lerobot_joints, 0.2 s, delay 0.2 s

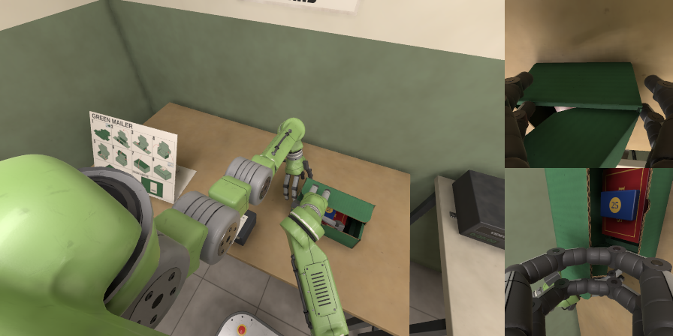R joints -45 -12 35 94 -6 -94 -112, 525 53 202, 78 0 -63, -63 0 -78, 0, tips 18 -7 130, 18 3 129, -18 4 129, -18 -6 130. L joints 2 47 12 24 56 -112 -151, 632 136 81, -13 -34 -93, 99 -9 -10, 120, tips 18 68 147, 18 -68 146, -18 -71 145, -18 67 147. Torso joints 752. Base. Camera 98 40 814, 55 33 -77, 51 -86 0
{"right_j1.pos": -45.1, "right_j2.pos": -11.6, "right_j3.pos": 34.7, "right_j4.pos": 94.2, "right_j5.pos": -5.8, "right_j6.pos": -94.1, "right_j7.pos": -111.8, "right_grip.pos": 0, "right_thumb_x.pos": 18.5, "right_thumb_y.pos": -6.7, "right_thumb_z.pos": 129.6, "right_index_x.pos": 18.4, "right_index_y.pos": 3.5, "right_index_z.pos": 129.3, "right_middle_x.pos": -18.4, "right_middle_y.pos": 3.6, "right_middle_z.pos": 128.9, "right_ring_x.pos": -18.4, "right_ring_y.pos": -6.2, "right_ring_z.pos": 130.0, "left_j1.pos": 2.3, "left_j2.pos": 47.1, "left_j3.pos": 11.8, "left_j4.pos": 24.5, "left_j5.pos": 56.0, "left_j6.pos": -112.1, "left_j7.pos": -150.8, "left_grip.pos": 95, "left_thumb_x.pos": 18.3, "left_thumb_y.pos": 67.9, "left_thumb_z.pos": 146.6, "left_index_x.pos": 18.4, "left_index_y.pos": -67.9, "left_index_z.pos": 146.4, "left_middle_x.pos": -18.4, "left_middle_y.pos": -71.5, "left_middle_z.pos": 145.4, "left_ring_x.pos": -18.4, "left_ring_y.pos": 66.8, "left_ring_z.pos": 146.9, "t1.pos": 751.5, "forward.pos": 0.0, "left.pos": 0.0, "turn_left.pos": 0.0}

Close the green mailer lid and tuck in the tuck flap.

{"right_j1.pos": -44.8, "right_j2.pos": -11.1, "right_j3.pos": 34.5, "right_j4.pos": 93.7, "right_j5.pos": -5.8, "right_j6.pos": -93.8, "right_j7.pos": -111.9, "right_grip.pos": 0, "right_thumb_x.pos": 18.5, "right_thumb_y.pos": -3.2, "right_thumb_z.pos": 127.7, "right_index_x.pos": 18.4, "right_index_y.pos": -2.5, "right_index_z.pos": 126.5, "right_middle_x.pos": -18.4, "right_middle_y.pos": -2.3, "right_middle_z.pos": 126.0, "right_ring_x.pos": -18.4, "right_ring_y.pos": 1.8, "right_ring_z.pos": 126.1, "left_j1.pos": 2.1, "left_j2.pos": 45.3, "left_j3.pos": 12.3, "left_j4.pos": 25.7, "left_j5.pos": 55.3, "left_j6.pos": -111.3, "left_j7.pos": -151.5, "left_grip.pos": 95, "left_thumb_x.pos": 18.3, "left_thumb_y.pos": 67.9, "left_thumb_z.pos": 146.6, "left_index_x.pos": 18.4, "left_index_y.pos": -68.1, "left_index_z.pos": 146.4, "left_middle_x.pos": -18.4, "left_middle_y.pos": -54.9, "left_middle_z.pos": 149.9, "left_ring_x.pos": -18.4, "left_ring_y.pos": 52.1, "left_ring_z.pos": 149.9, "t1.pos": 751.0, "forward.pos": -0.1, "left.pos": 0.0, "turn_left.pos": 0.0}
